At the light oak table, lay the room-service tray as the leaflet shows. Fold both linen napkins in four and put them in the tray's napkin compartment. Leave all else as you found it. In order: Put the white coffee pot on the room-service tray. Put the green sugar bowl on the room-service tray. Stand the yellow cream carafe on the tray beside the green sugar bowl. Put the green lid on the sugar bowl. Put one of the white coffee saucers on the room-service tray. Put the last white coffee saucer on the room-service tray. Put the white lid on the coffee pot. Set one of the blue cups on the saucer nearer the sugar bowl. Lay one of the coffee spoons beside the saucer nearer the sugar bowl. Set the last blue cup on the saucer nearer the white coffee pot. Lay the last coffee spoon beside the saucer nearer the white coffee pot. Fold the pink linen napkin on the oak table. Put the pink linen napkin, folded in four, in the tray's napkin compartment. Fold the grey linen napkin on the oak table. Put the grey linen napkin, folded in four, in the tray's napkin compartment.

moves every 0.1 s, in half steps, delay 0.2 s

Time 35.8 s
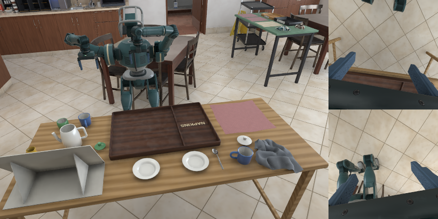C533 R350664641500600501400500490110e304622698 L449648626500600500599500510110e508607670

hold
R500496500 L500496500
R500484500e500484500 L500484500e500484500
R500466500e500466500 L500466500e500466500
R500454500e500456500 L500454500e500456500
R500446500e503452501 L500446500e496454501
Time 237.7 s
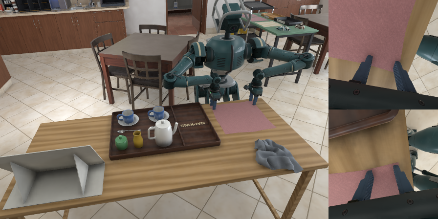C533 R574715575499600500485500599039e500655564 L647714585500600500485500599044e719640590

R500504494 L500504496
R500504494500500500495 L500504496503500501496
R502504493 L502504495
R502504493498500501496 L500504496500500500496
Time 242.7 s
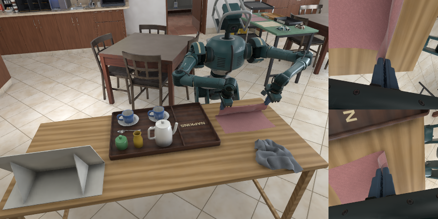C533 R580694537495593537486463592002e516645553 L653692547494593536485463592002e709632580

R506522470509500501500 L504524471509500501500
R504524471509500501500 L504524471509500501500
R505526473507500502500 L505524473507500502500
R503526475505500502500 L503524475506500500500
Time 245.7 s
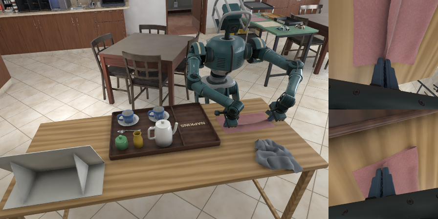C533 R583711518493590544486456589002e536650548 L655710530494590543486456589002e694644570

hold
R500496504499500498510 L500498504500500500509
R497494510500500500521 L499496509500500500520e508488505
R498492511500500500500 L498494511
R498494511500500500518 L498494511500500500531
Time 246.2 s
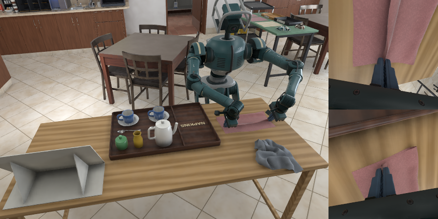C533 R583711519493590544486456589007e535650548 L655710530494590543486456589002e694643570

R498494511 L498494511
R498492511500500500513 L498492511500500500540
R500492511 L498494511500500500537
R500494511 L498494511
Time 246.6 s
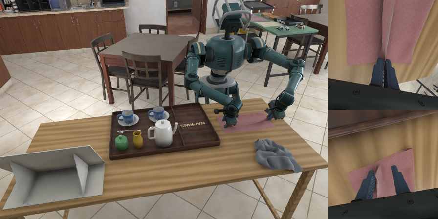C533 R583710521493590544486456589034e532649549 L655709533494590543486456589008e696641571

hold
hold
R500500500
hold
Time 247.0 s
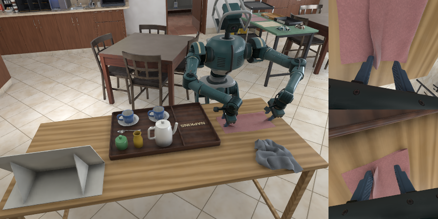C533 R582709523493590543486456589045e530648549 L654707535494590543487456589044e698641572

hold
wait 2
R502500493 L502500493
R503500484497500499500 L503500484496500501500
R505498473491500499500 L503498473494500500500
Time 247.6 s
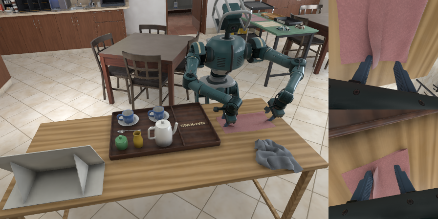C533 R582709523493590544486456589045e530648549 L655707535494590543486456589045e698641572

R505496464487500499500 L504496466489500498500
R506492455482500498500 L506492459483500496500
R507486450477500496500 L508488454480500497500
R506478455473500495500 L506482455475500497500
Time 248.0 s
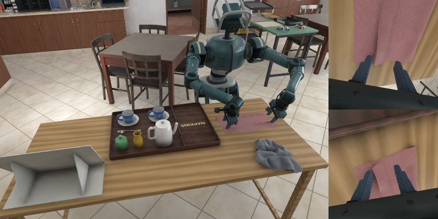C533 R583708517494593537486462592045e533647548 L655707529494593537486462592045e696640571

R505470468473498495500 L506476459473500495500
R502454489470490494500 L505464468470494494500
R498440505469482492500 L503456475470484494500
R496436519474476493500 L502450482474478495500
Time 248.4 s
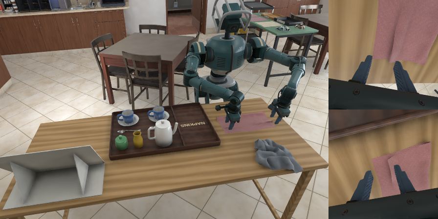C533 R585703508497598518483481597045e531643548 L657702519497598520485480597045e697637571

R495440527481474494500 L501448487479474495500
R495454536490472497500 L502456493488472496500
R491466544496472500500 L501464497496472500500
R488474552500474500500 L499470498500472500500
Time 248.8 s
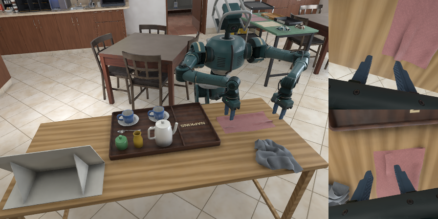C533 R584689513500600500465500594045e520637551 L657692516500600501468499595045e702630575

R486474559501474502500 L497472499500470500500
R483478568501472502500 L496474501500470500500
R480480576500470500500 L494476502500468500500
R478484583502470499500 L494478502500466500500
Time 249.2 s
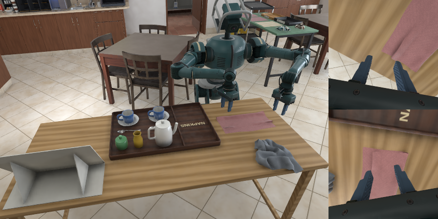C533 R581683525500600499447500585045e513634554 L657685515499600500448500585045e702626575

R476486590503470501500e461488526 L493480503500466500500e493480498
R476490590501472502500 L493486505502468499500
R477494586500474500500 L493490505500472500500
R481498569502480499500 L495496504500476500500
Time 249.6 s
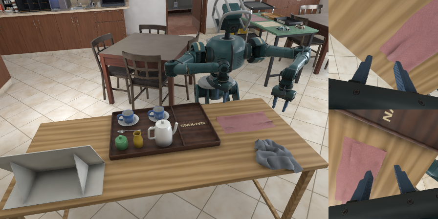C533 R577680543500600500429500571045e504632559 L656680516499600500428500570045e701623576

R487500550503486501500 L496498501500482500500
R493500526501492502500 L498500501
L500500500500498500500
hold
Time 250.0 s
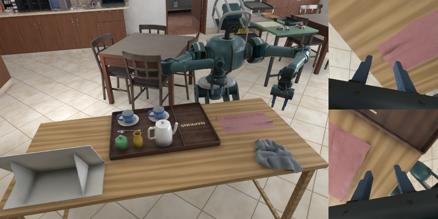C533 R573679557500600500420500560045e498632563 L655679517499600500418499557045e701622576

R502502499502500499500
hold
L501500502500502500500
R503500490500508500500 L498500511500508500500
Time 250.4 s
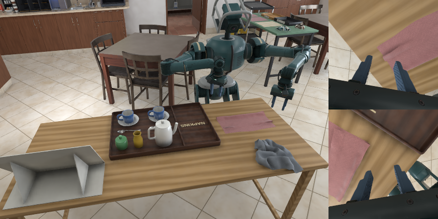C533 R573679557500600500420500560045e498632563 L655679517499600500418499557045e701621576

R507504480500516500500 L498502522500518500500
R513508472500524500500 L498506533500526500500
R517512466500530500500 L496510540500532500500
R518516463500532500500 L495514543500534500500
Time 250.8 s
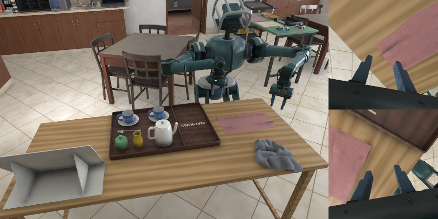C533 R574680554500600500425500566045e499632562 L654680520500600500423500564045e702621577

R516520464500532500500 L495518543500534500500
R514524465500532500500 L497522542500534500500
R513528467499530498500 L496526540502532499500
R510530470499528498500 L497530537502530499500
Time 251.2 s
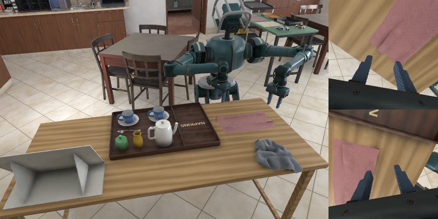C533 R578684546500600500443500582045e503634559 L653683529500600500442500582045e707623580

R510532475500528500500 L496530534500528500500
R509532477500526500500e510510492 L498530533500526500500
R506534481500524500500e506506493 L497532531500524500500
R502538482500522500500 L496538529500522500500
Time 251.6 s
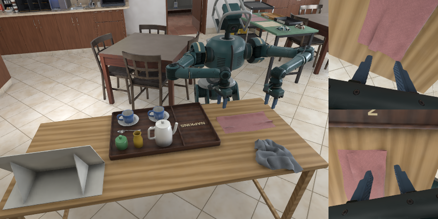C533 R580691540500600500462500592045e506637557 L653689537500600500462500592045e711625583

R501542487500520500500 L498542524500520500500
R502544489499518498500 L499542520500518500500
R501542491499516498500 L498542518501516502500
R500534494500512500500 L499536513500512500500
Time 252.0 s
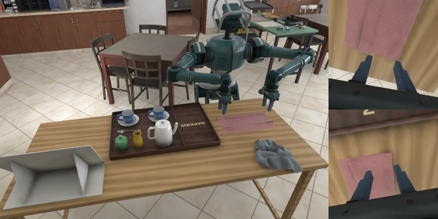C533 R580699537500600500477500597045e508639557 L652698543500600500477501597045e713629584

R500526496500508500500 L499526509500508500500e497504497
R501514497 L500514504
hold
hold
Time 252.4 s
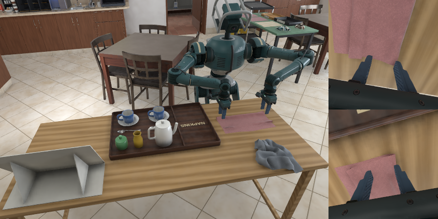C533 R581706536501600500485500599045e508643556 L652705545500600500485500599045e713632584

hold
R498504501 L500504500
R499508503 L499508503
R499516503 L498516505
R499520503 L498520505
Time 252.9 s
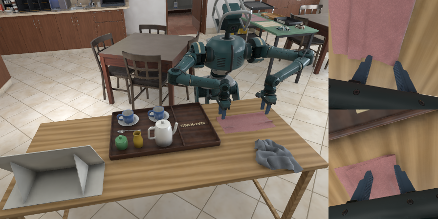C533 R580707536501600500485500599045e508643557 L652706545500600500485500599045e713632584

R499522503 L498522505
R500520504501500502500 L498520505
R499516503 L500516504502498499500
R499510503 L499512503
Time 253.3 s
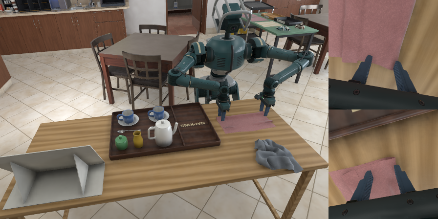C533 R580711537500600500485500599045e508645557 L651710547500600500485500599045e713634584

L499506503500500500500
R500502500
hold
hold
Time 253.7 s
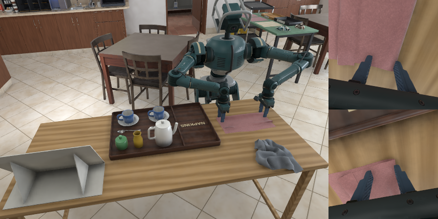C533 R580713537500600500485500599045e508646557 L651712547500600500485500599045e713635583

hold
R500502500 L499502498
R500504500 L501504497
R500506500 L500506500
R500508500 L501506502
R500508500 L500506500
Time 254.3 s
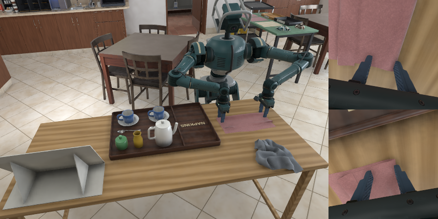C533 R580714537500600500485500599045e508647557 L651712547500600500485500599045e713635583

R500506500 L500508500
R500506500 L500508500
R500508500 L500508500500500500497
R500510500
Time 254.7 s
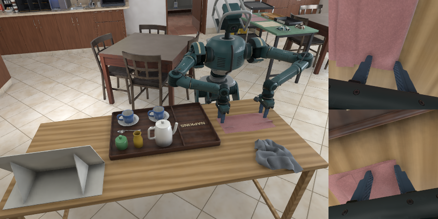C533 R580715537500600500485500599045e509647557 L651713547500600500485500599045e713636583

R500508500500500500494 L501508502503500501496
R499508498 L500506500
R500508496500500500493 L501508497502500499495
R500506496 L501508497
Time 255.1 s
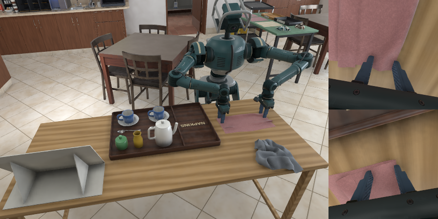C533 R580715537500600500485500599042e509647557 L651713547500600500484500599039e713636583

R500506496502500499496 L501506497502500499496
R500506494 L500506496
R500506494500500500495 L502506495501500502495
R500506494 L502506495
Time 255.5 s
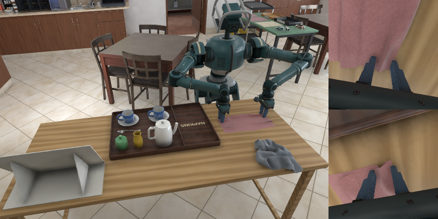C533 R580715536500600500485500599031e509647557 L651713546501600500484500599030e712636583

R500506496500500500496 L503506497502500499496
R500506494 L502508495
R500508494500500500495 L502506495502500499495
R500506494 L502506495
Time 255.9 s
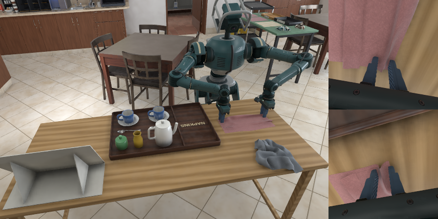C533 R581715535500600500485500599022e509647556 L651713545500600500485500599021e712636583

R499506496501500502495 L501508497500500500496
R500506494 L502508495
R500506494500500500496 L502508495502500499496
L502506495
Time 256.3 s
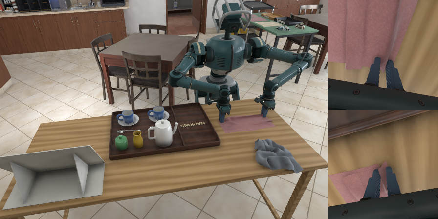C533 R581715534500600500485500599013e510647556 L651713544500600500485500599013e712636582

R498508494500500500497 L502506495500500500497
R498506494
R498506494 L502508495
R499508492 L502508495
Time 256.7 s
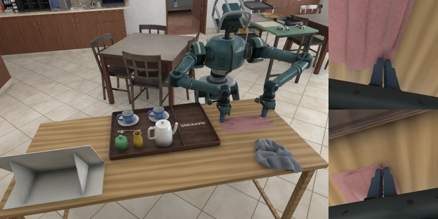C533 R581715533500600500485501599003e510647556 L652713543500600500485500599003e712636582

L502506495
R499506496
hold
L502508499
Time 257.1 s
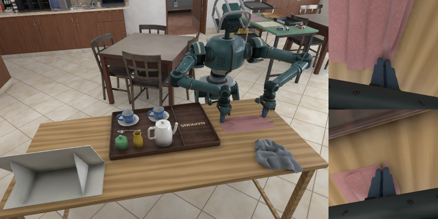C533 R581715532500600500485500599003e510647556 L652713543500600500485500599003e711636582

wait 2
R499496496 L503498497
R498484494 L502486495502498499500
R499470492 L503470492
R501460491503500501500 L503460490
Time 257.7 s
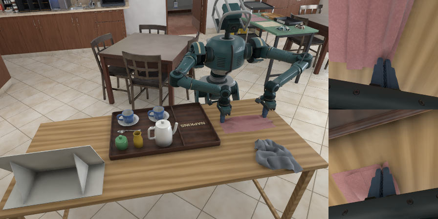C533 R581714532500600500485500599003e510647556 L652713542500600500485500599003e711636582

R501456487 L503456486
R504456481500500500500 L503454480
R504454477 L504454477
R503456475 L503456475
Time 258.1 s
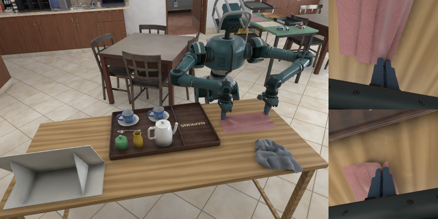C533 R581706529500600501485499599003e511644555 L652704539500600501484499599003e712633582

R503458473 L505460473
R505460473 L504460471
R504460471 L505462468
R505462468 L505462468
